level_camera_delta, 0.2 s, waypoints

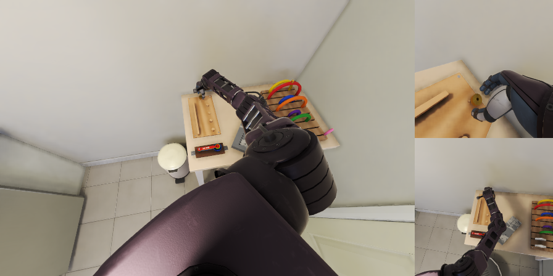R -37 595 608, 0 100 0, -42 0 91, 38, tips 13 14 104, 20 64 105, 5 65 105, -8 34 55, -18 33 50. Base. Head -40 62. Camera 629, 0 88 47, 100 0 0

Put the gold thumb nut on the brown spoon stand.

R497513503500500500501t500500500i500501500m500500500l500500500 B500500500
